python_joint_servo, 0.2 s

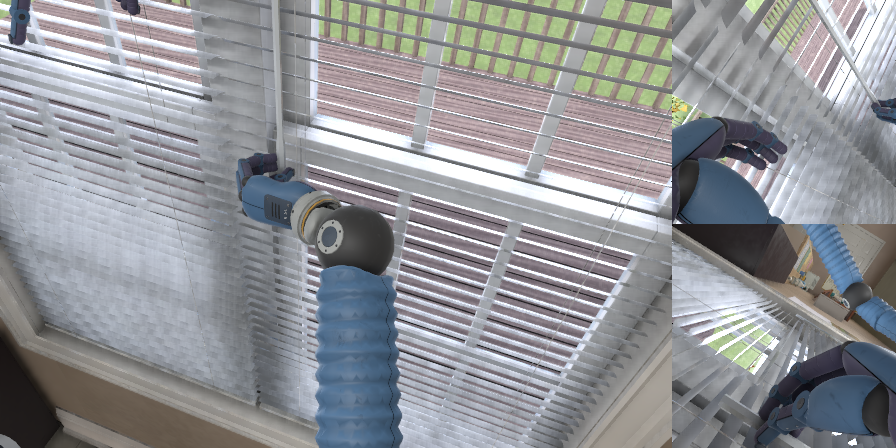R joints -57 128 95 94 158 -53 -120, 693 -139 1526, 67 68 -28, -71 70 0, 5, tips 15 31 144, 24 50 141, 5 52 142, -10 53 137. L joints 158 18 -98 64 114 -103 47, 536 40 1740, 0 0 -100, -100 0 0, 116, tips 15 27 139, 23 -111 142, 6 -111 142, -10 -112 137. Torso joints 353. Camera 306 -628 2053, 51 49 -71, 72 -69 4
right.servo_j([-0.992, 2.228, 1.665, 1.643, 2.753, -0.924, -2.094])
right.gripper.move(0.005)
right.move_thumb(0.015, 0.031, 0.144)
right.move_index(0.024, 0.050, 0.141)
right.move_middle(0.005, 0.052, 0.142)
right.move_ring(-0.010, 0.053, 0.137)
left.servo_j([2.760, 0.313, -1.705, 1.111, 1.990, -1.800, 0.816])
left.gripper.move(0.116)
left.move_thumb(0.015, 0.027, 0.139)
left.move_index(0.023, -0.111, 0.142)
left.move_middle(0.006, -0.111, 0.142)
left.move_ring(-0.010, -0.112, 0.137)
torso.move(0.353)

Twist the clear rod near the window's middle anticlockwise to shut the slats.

right.servo_j([-1.058, 2.270, 1.727, 1.549, 2.851, -1.094, -2.215])
right.gripper.move(0.000)
right.move_thumb(0.017, 0.066, 0.138)
right.move_index(0.020, 0.036, 0.134)
right.move_middle(0.005, 0.042, 0.137)
right.move_ring(-0.010, 0.047, 0.135)
